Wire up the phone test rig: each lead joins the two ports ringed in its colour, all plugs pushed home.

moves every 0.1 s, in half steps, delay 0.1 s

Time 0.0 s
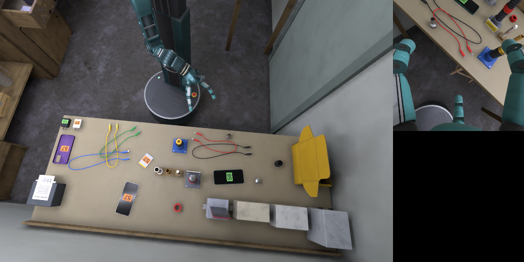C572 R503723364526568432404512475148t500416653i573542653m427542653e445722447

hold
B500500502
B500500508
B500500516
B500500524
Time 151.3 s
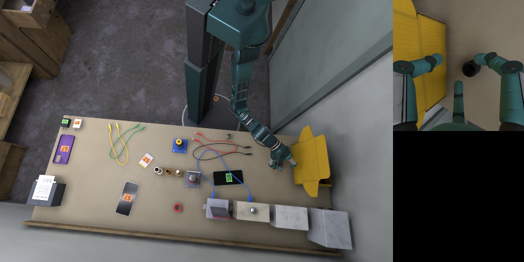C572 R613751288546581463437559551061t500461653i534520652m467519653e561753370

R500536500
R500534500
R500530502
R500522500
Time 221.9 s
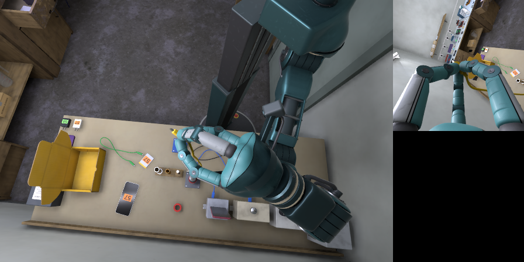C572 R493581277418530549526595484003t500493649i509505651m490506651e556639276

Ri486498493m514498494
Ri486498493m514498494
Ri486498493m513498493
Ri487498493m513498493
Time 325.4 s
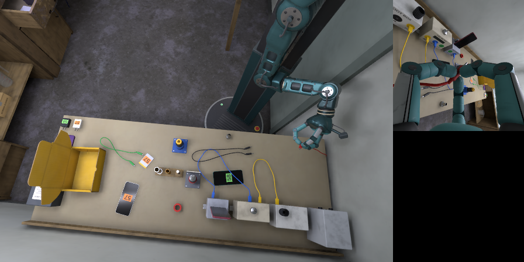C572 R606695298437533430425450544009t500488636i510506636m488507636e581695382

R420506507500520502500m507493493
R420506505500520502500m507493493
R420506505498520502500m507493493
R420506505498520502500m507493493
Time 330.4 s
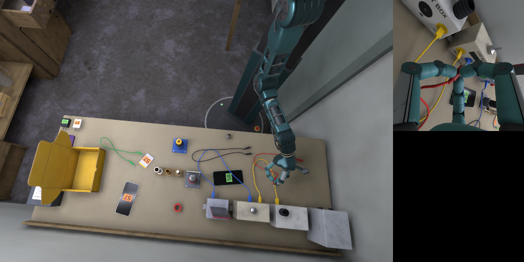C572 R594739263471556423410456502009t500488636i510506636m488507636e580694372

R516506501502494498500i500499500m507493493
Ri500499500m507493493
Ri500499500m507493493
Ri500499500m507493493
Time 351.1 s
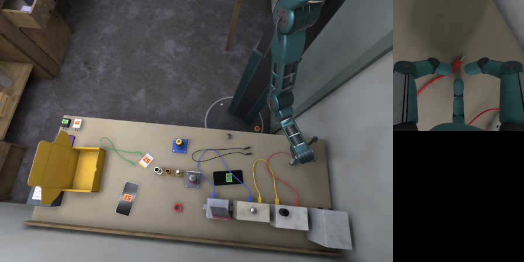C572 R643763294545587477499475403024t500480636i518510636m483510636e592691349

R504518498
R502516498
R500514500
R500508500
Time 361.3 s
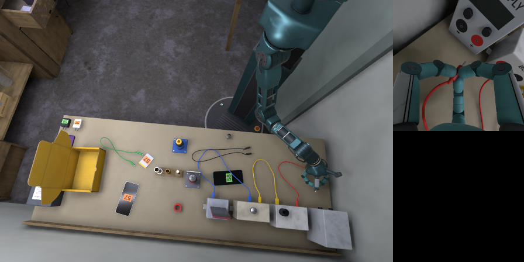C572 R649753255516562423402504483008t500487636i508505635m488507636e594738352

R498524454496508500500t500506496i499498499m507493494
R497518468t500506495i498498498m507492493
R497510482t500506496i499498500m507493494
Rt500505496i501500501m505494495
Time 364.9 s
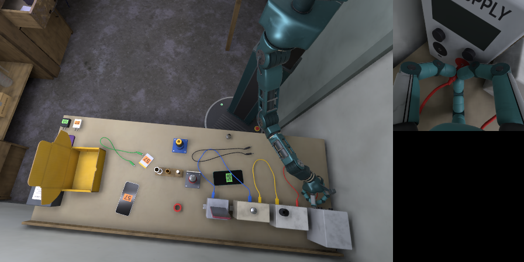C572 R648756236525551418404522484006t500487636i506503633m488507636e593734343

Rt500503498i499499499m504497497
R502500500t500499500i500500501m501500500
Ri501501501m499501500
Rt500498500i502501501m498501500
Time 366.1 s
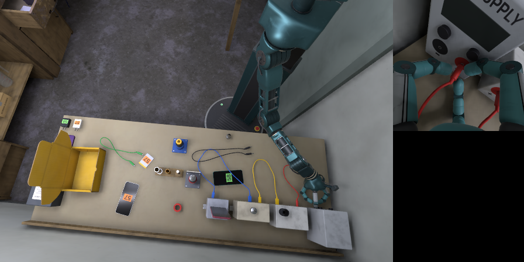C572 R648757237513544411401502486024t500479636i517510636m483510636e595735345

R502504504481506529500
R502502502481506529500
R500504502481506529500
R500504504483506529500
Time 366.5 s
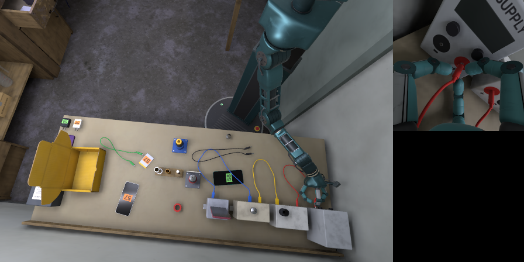C572 R648757237501532405403479492024t500479636i518510636m483510636e597735348

R502504504483504527500
R502502502483504527500
R500502502485504523500
R500500502489504516500
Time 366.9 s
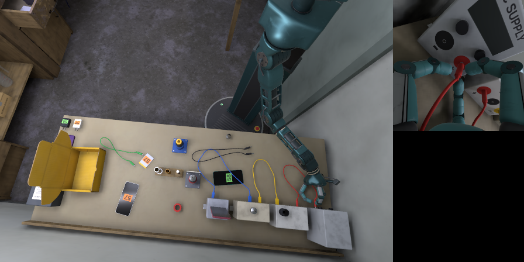C572 R648757238493518402409459499024t500479636i518510636m483510636e600735349

R500502502490504512500
R502500502492502510500
R500500502496500508500
R500500500498500504500
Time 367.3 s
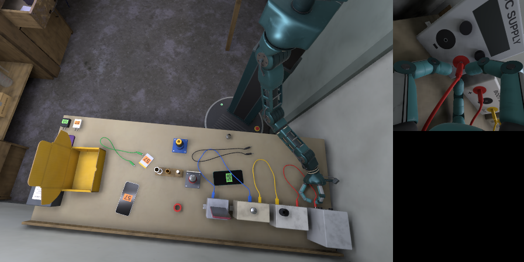C572 R648757238490511401413451504024t500479636i518510636m483510636e601735350

R500500500
hold
Rt500505500i496498500m504498500
hold
Rt500505500i496498500m504498500
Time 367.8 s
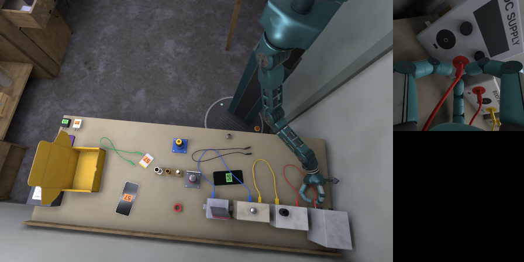C572 R648757238489511401413450504023t500481636i517510636m483510636e601735350

Rt500504500i496498500m504498500
Rt500504500i496498500m504498500
Rt500504500i496498500m504498500
Rt500504500i496497500m504498500
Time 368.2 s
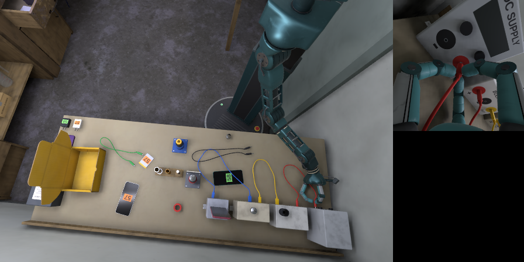C572 R648757238489511401413450504011t500487636i512507637m488507636e601735350

Rt500503498i495497497m505497497
Rt500509492i487492488m513492488
Rt500515487i480488479m520488479
Rt500515486i478487477m521488478
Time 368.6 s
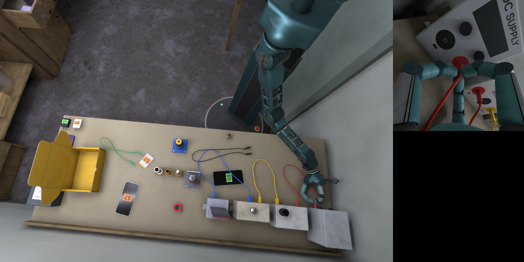C572 R648757238489510401413450504006t500489635i511506636m490506636e601735350

Rt500515488i478487478m521488480
R500504500
hold
R498504498
R498504496
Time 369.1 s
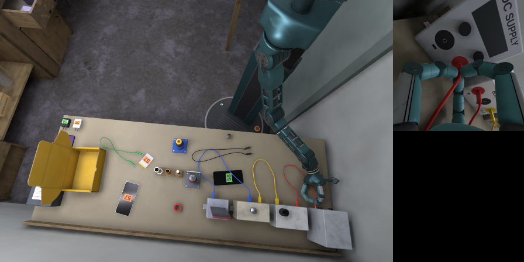C572 R648757238489510401413450504006t500490635i511506636m490505636e601735349

hold
R500504494
hold
hold
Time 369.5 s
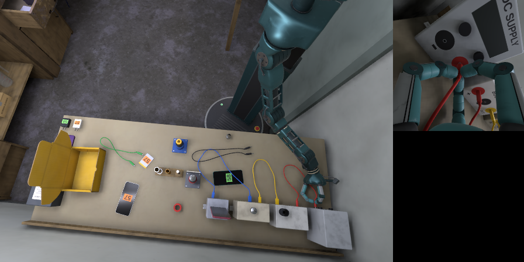C572 R648757238489510401413450504006t500490635i511506636m490506636e601735349

R498504494
R498504490
R497504484
R497504480
R497504476
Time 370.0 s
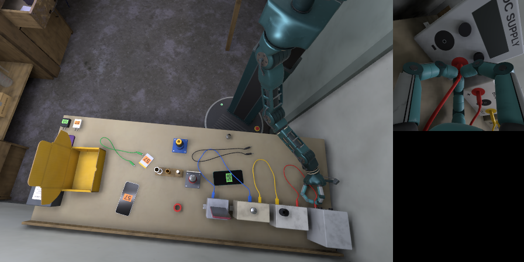C572 R648757237490510401413450504006t500490635i511506636m490506635e602734348

R497506474
R495504472
hold
hold
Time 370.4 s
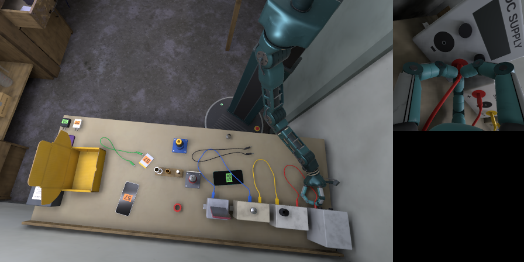C572 R648757236490510401413450504007t500490635i511506635m490506635e602733347

R500502488t500514490i479488482m520488482
R502500500t500510493i484491488m515491488
R502500502t500504497i494496496m506497496
Rt500499500i500500499m500500499
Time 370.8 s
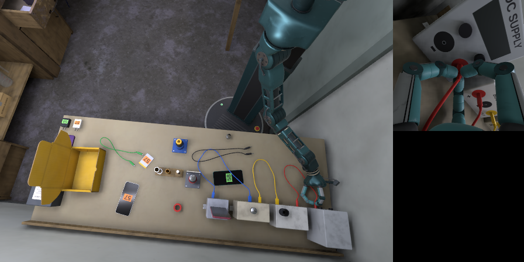C572 R648757236489510401413450504006t500490635i511506635m490506635e602734348

Rt500499500i501500500m499500500
Rt500498500i502501500m499501500
Rt500498500i502501500m498501500
Rt500494500i505503500m494503500
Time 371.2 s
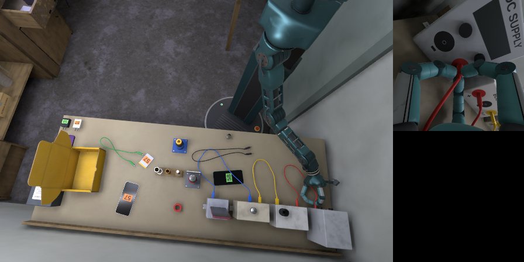C572 R648757236489510401413450504010t500488635i512507636m489506636e602734348

Rt500493500m493504500
Rt500495501m495503501
Ri502501501
R500498502t500499501
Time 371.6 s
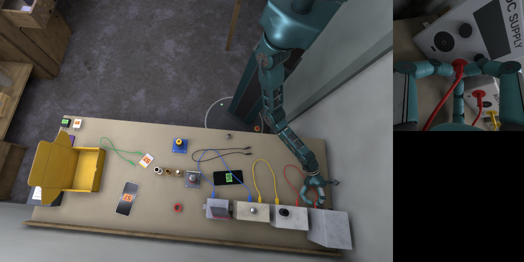C572 R648757236489511401413450504022t500481635i517510636m483510636e602734348

R500496510
R503492522
R501484540502500500500
R500476552506500498500
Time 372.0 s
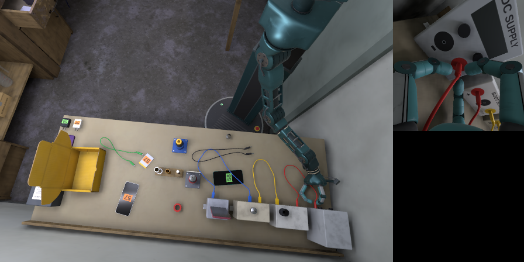C572 R648756238489511401413450504024t500480636i517510636m483510636e601735350

R494474554516500497500
R488472550526500497500
R488476544526500497500
R489480534520500497500
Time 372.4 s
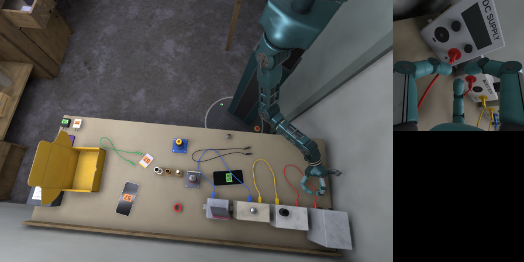C572 R647751249490522403413452498024t500480636i517510636m483510636e598739357

R493488524514500500500
R494492514510500500500
hold
hold
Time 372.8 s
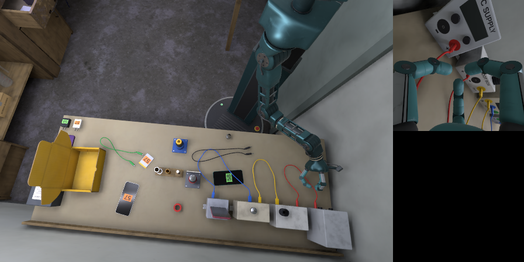C572 R645749255491533406412453492024t500480636i517510636m483510636e597740358

hold
R500496500
R500490500e502492500
R500478500e502480500
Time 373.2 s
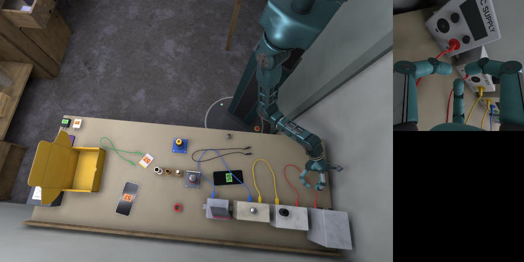C572 R645748255491534406412453492024t500480636i517510636m483510636e597740358

R500468500e502466500
R500458500e502458500
R500452500e502456498
R500448500e502456498
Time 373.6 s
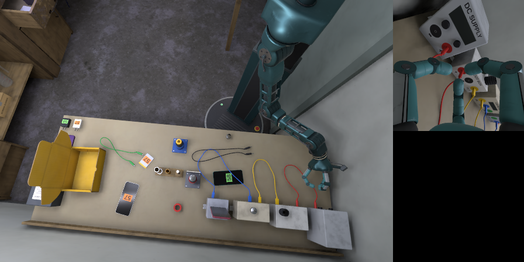C572 R645740255491534406412453492024t500480636i517510636m483510636e597734358

R500452500e502456498
R500456500e502456500
R500458500e500458500
R500458500e500458500
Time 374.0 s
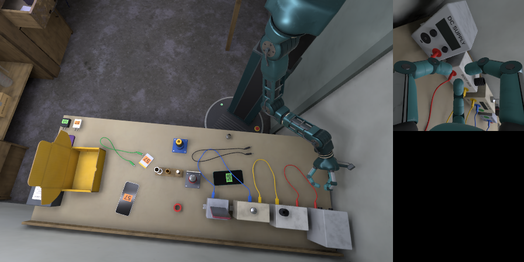C572 R645730255491534406412453492024t500480636i517510636m483510636e597724358

R500458500e500458500
R500460500e500458500
R500460500e500458500
R500458502e500458500
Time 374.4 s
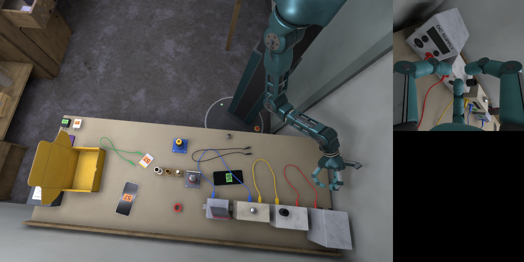C572 R645721255491534406412453492024t500480636i517510636m483510636e597715358

R500456502e500458500
R500458500e500458500
R498460500e500458500
R498460500e500458500
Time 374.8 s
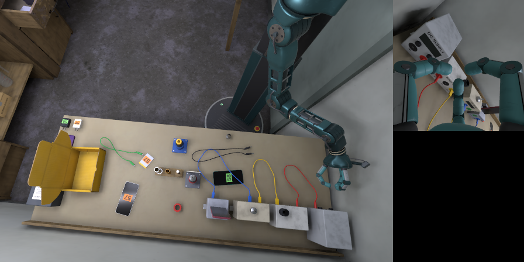C572 R645711255491534406412453492024t500480636i517510636m483510636e597706358

R500460500e500458500
R500458500e502458500
R500458500e500458500
R500462500e500458500
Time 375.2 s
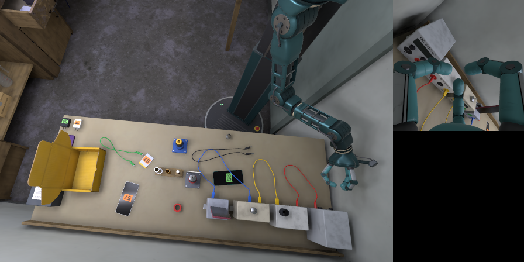C572 R645703255491534406412453492024t500480636i517510636m483510636e597697358

R500472500e498460502
R500484500e498474502
hold
hold
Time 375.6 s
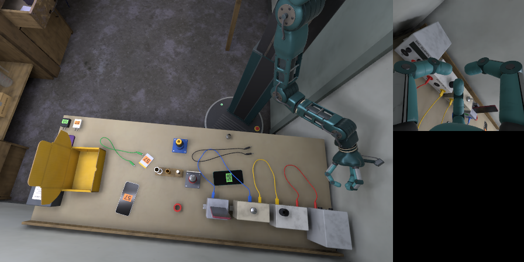C572 R645698255491534406412453492024t500480636i517510636m483510636e597689358

hold
R500496500
hold
R498500502t500497500i503502500m497502500
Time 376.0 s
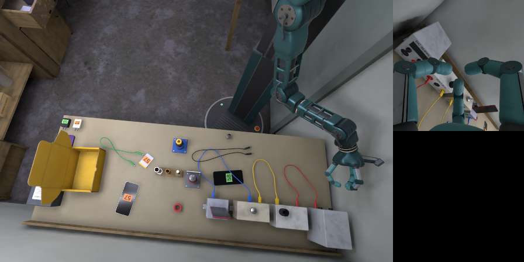C572 R645697255491534406412453492024t500480636i517510636m483510636e597689358

R490504506502500500500t500491500i508505500m492504500
R480512513504498502500t500487502i512507503m488507503
R465524523506494506500t500486508i515508511m485508511
R449536532508492510500t500483515i512507513m485509515
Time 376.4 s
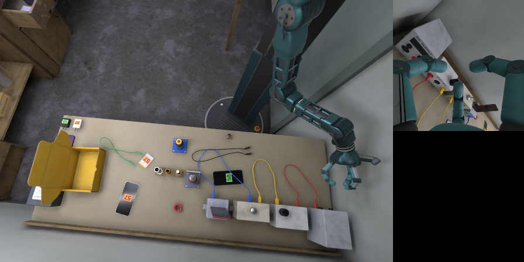C572 R642699257491536407413452490045t500469638i527515639m474515638e595690359

R435544540512488514500i510505511m489506512
R428548547517486517500i506504506
R424550549519484519500t500498502
R426550547519482521500
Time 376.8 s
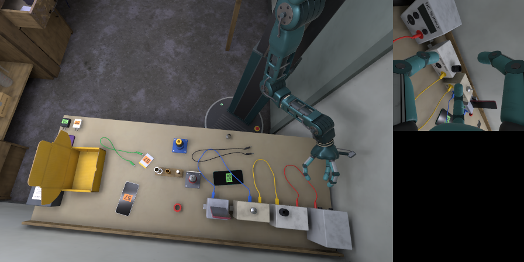C572 R628709266496544410420445477075t500455653i539523652m460523652e587694368

R429550544521480523500
R431548544523480523500
R431546542523482521500
R431546542521482521500
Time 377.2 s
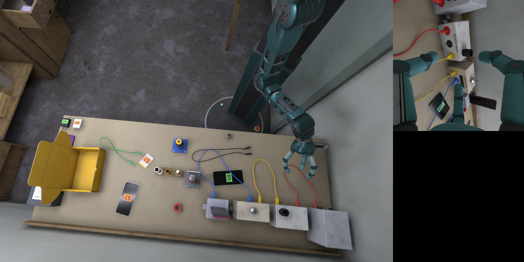C572 R613720276501557418435438456076t500454653i540523652m460523653e580695375

R431546544521482523500
R430548546521482523500
R427550545521482521500
R428552547521484521500
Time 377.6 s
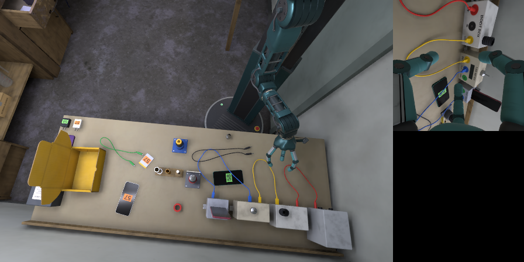C572 R598731286502569427453436439076t500454653i540523652m460523653e578696380

R430552546519486519500
R434550546515488518500
R445544540512490512500
R461538533508494508500
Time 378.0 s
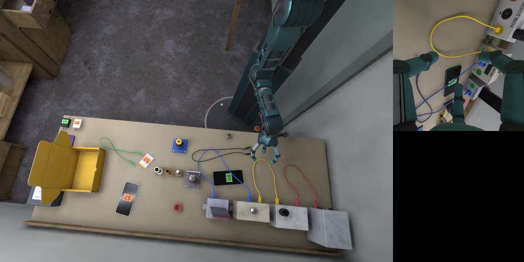C572 R583742296499577436469439427076t500454653i540523652m460523653e577696385

R479528523504498506500
R493518516
R498508508
hold
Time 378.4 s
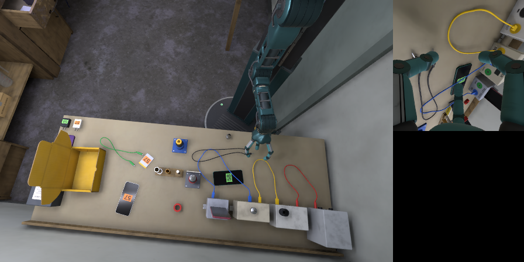C572 R579748301498579439472441425076t500454653i540523652m460523653e577696389

hold
R500512496504500500500
R498524494510498500500
R496534492514498500500
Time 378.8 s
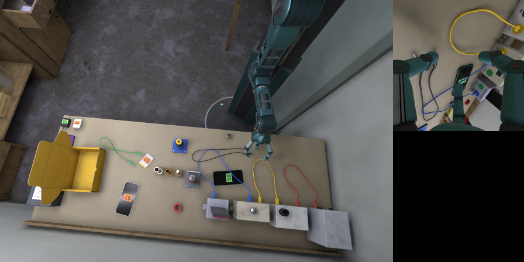C572 R579750301498580440472442423076t500454653i540523652m460523653e577696388

R496538494516500499500
R498536494
R498528496
R494516490
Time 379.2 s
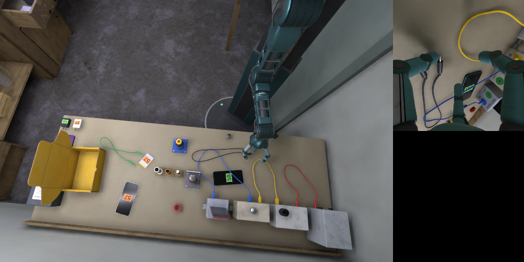C572 R578757299499585447472449419076t500454653i540523652m460523653e576696382

R489504480
R487500472
R485500470t500499500
R487500470
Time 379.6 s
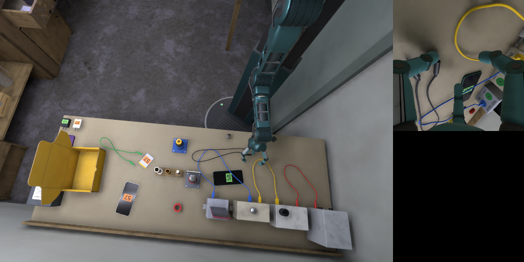C572 R576758295499585447472449419076t500454652i540523652m460523653e576696378

R487500472t500499500
R485500474
R483500477
R481500477
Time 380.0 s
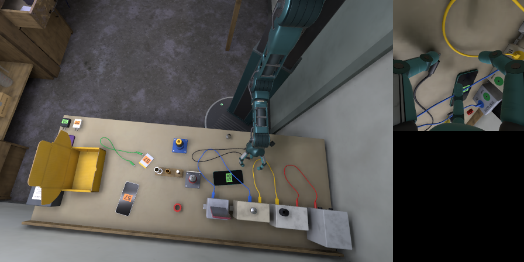C572 R573758289499585447472449419076t500454652i540523652m460523653e575695372

R479502479
R477502481
R475500485
R476500487
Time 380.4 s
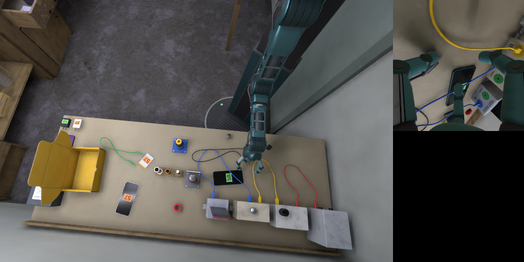C572 R568758285499585447472449419076t500454652i540523652m460523653e574694367

R478498489
R490490494t500499501
R500480500500500500500t500502499i498499499m503498498
R506476512502506496500t500508493i493496492m507496491
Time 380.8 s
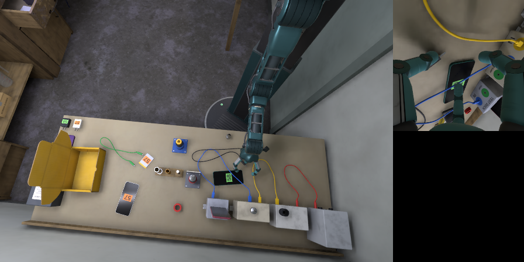C572 R565757283499585447472449419077t500453653i540523652m460523653e573693364

R505480522502512490500t500512488i490494487m510494486
R501488528502520486500t500512486i489494486m510494487
R499494530501526482500t500511490i490494491m509495492
R499498530501528480500t500507496i491495497m509495497
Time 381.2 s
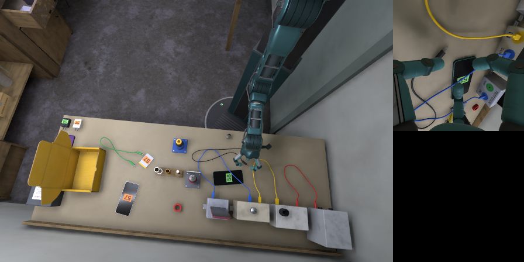C572 R566753288500586448459453422048t500468639i528516638m472516638e573694368

R499502530501528480500t500504499i495497499m505497499
R499502530501528480500t500502500i495497500m505497500
R499502532503528480500t500503500i496498500m504498500
R497500530503526480500t500506500
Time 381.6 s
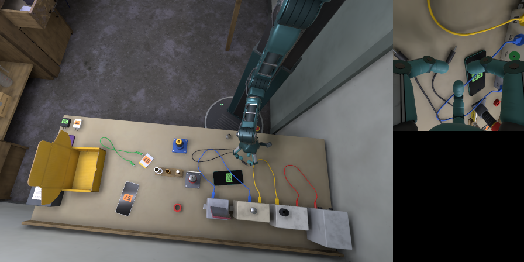C572 R565754295502586449437462432033t500473637i520512637m480512637e573695374

R497500528501526482500t500503499i498499499m502499499
R499502524501522484500t500506497i493496495m507496495
R499502520502518486500t500499500i499500500m501500500
R498500512502512490500t500503499i495497498m505497498
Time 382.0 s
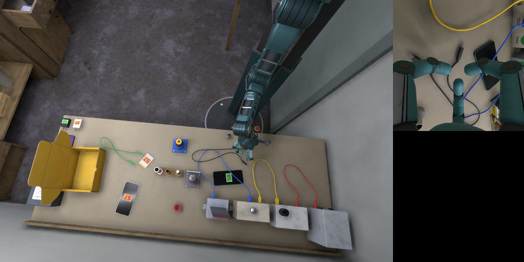C572 R565754300505587450422472444021t500480635i515509634m485509634e574696379

R500500508500508496500t500500501i503502502m497502502
Rt500501501
R500500502500500500500i503502502
hold
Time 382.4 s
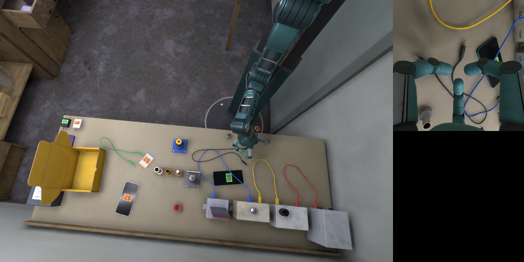C572 R565754302505587450418475448023t500480636i517510636m483510636e575696382

hold
R500502496500498500500
R500504494500494500500
R500504490500486500500
R500506486500480500500
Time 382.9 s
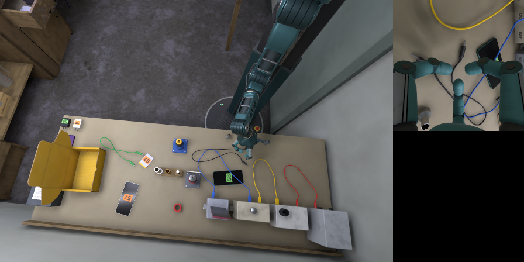C572 R565754301506587450419475447024t500480636i518510637m482510636e575696381

R501510480500474500500
R501512476500470500500
R501512476500468500500
R501514478500468500500
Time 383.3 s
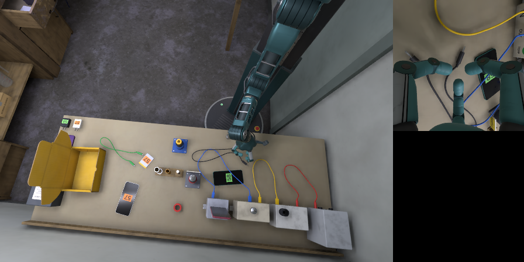C572 R565756297515587452430475433024t500480636i518510637m482510636e571695373

R501522476502470500500
R501530476502474500500
R499528480500482500500
R500522486500486500500
